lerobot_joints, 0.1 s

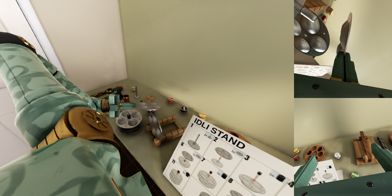R joints 30 110 19 135 -105 64 28, 440 -296 454, 85 19 -50, 22 -98 1, 110. L joints 47 127 -104 125 34 72 -74, 286 464 209, 91 -39 -10, 24 32 92, 1. Torso joints 283. Base. Head 59 34. Camera 134 76 537, 43 70 -56, 85 -52 0
{"right_j1.pos": 29.7, "right_j2.pos": 110.2, "right_j3.pos": 18.9, "right_j4.pos": 135.0, "right_j5.pos": -104.7, "right_j6.pos": 64.1, "right_j7.pos": 28.5, "right_grip.pos": 100, "left_j1.pos": 46.7, "left_j2.pos": 127.3, "left_j3.pos": -103.7, "left_j4.pos": 124.7, "left_j5.pos": 34.2, "left_j6.pos": 72.1, "left_j7.pos": -74.2, "left_grip.pos": 1, "t1.pos": 283.4, "forward.pos": 0.0, "left.pos": 0.0, "turn_left.pos": 0.0, "pan.pos": 58.6, "tilt.pos": 34.3}

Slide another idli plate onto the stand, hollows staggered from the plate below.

{"right_j1.pos": 29.8, "right_j2.pos": 110.2, "right_j3.pos": 18.9, "right_j4.pos": 135.0, "right_j5.pos": -104.7, "right_j6.pos": 64.2, "right_j7.pos": 28.5, "right_grip.pos": 100, "left_j1.pos": 51.6, "left_j2.pos": 129.9, "left_j3.pos": -112.4, "left_j4.pos": 127.2, "left_j5.pos": 37.7, "left_j6.pos": 72.4, "left_j7.pos": -85.3, "left_grip.pos": 0, "t1.pos": 283.3, "forward.pos": 0.0, "left.pos": 0.0, "turn_left.pos": 0.0, "pan.pos": 58.5, "tilt.pos": 34.3}
